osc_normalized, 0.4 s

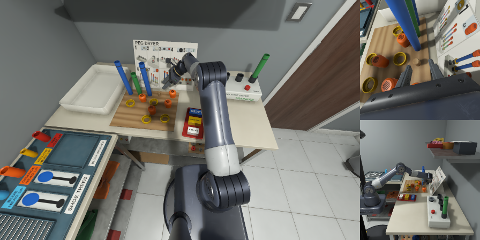R 669 259 88, -6 70 -71, 100 8 0, 46. Base. Head 0 56. Camera 13 154 643, 56 0 -83, 0 -100 0

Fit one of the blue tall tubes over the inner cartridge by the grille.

[-0.005, 0.260, -0.103, 0.000, -0.008, 0.169, 0.17, 0.000, 0.000, 0.000, 0.000, 0.000]
